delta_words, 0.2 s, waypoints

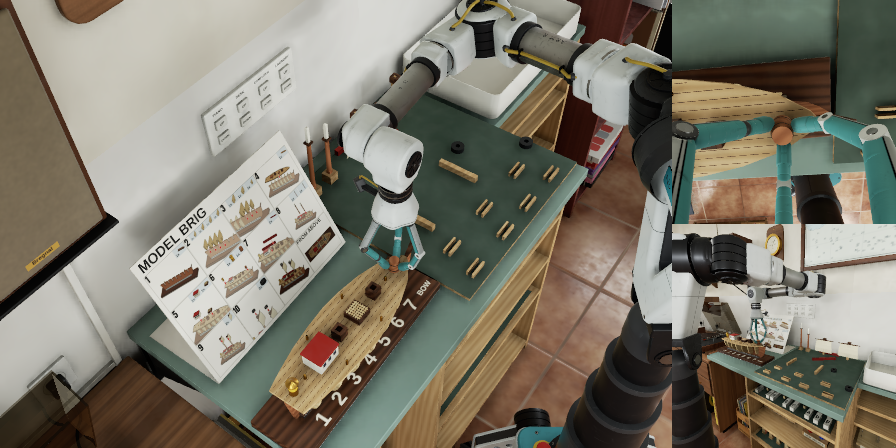R 50 1157 875, 0 100 1, 95 -1 32, 18, tips 0 -17 198, 12 7 198, -12 7 198. Base. Camera 2112, -4 76 64, 100 6 0

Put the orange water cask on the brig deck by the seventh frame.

R down 3 near 1 close 15t500510497i487493495m513492495 B500500500
